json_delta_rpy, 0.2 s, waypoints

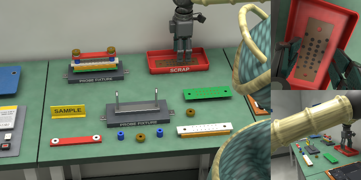R 817 -400 55, 0 0 -100, -87 50 0, 64. Camera -243 524 963, 66 -44 -61, -57 -82 -3

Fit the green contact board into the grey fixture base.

{"arm": {"position": {"x": -34.7, "y": 6.8, "z": 9.5}, "rotation": {"roll": 0.0, "pitch": 0.1, "yaw": 0.0}}}
